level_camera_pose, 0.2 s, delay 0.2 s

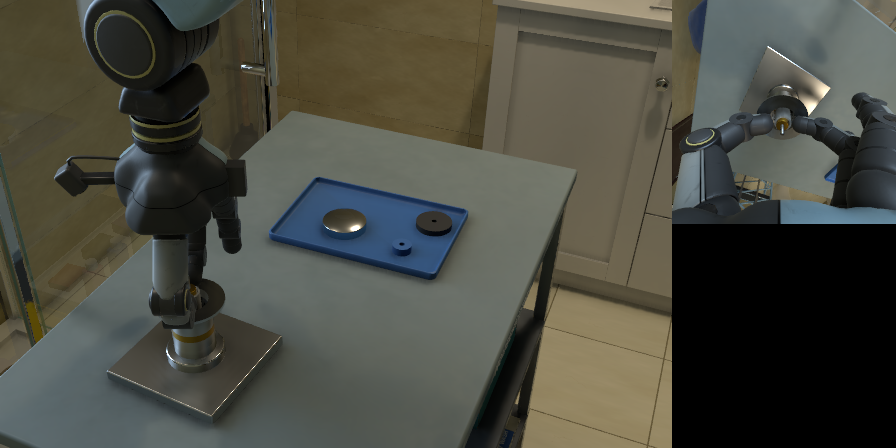R -146 524 640, 0 100 0, 2 0 100, 23, tips 0 -26 158, 30 96 175, 0 21 160, -30 97 175. Camera 1462, 0 57 82, 100 0 0
R463631410500600500502500600023t500500500i500500500m500500500r500500500

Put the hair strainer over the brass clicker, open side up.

R463630410500600500502500600033t500497500i500526484m500508500r500525484
